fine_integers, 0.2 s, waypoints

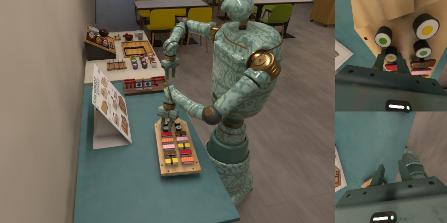R 331 -307 975, -1 -1 -100, -93 -38 2, 39. L 451 48 837, 19 25 -95, -79 61 0, 31. Base. Camera 734 1101 1713, -22 -79 -57, -97 26 1
33063,-30712,97500,25953,-17439,-114,3875,45105,4819,83670,-12602,25532,2036,3078,0,0,0

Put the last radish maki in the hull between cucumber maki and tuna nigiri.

33074,-30708,97495,25951,-17437,-116,3875,45127,4795,83432,-12598,25524,2012,2586,3,-13,-1
